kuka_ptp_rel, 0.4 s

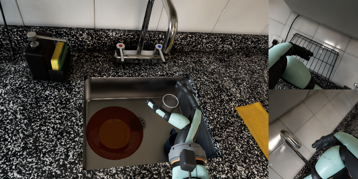R joints -19 110 -7 142 128 78 16, 427 -356 408, 87 49 0, 49 -87 2, 75, tips 13 -5 104, 18 82 106, 3 84 105. L joints 1 15 -7 141 13 -47 97, 445 173 377, 70 -70 -13, -69 -64 -34, 81, tips 13 10 103, 18 -89 104, 3 -89 105. Torso joints 309. Camera 201 -205 737, 58 -20 -79, -13 -98 15

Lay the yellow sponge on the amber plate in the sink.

R: PTP_REL {A1 28.80, A2 -26.76, A3 -19.36, A4 -8.34, A5 9.59, A6 -8.15, A7 -28.29}
R: GRIP(52.4)
R: SET_thumb({thumb_x 0.1, thumb_y 5.5, thumb_z 0.4})
R: SET_index({index_x -0.1, index_y -3.7, index_z 0.4})
R: SET_middle({middle_x 0.1, middle_y -2.5, middle_z 0.0})
L: PTP_REL {A1 -0.20, A2 0.44, A3 0.42, A4 -0.16, A5 0.40, A6 0.43, A7 0.09}
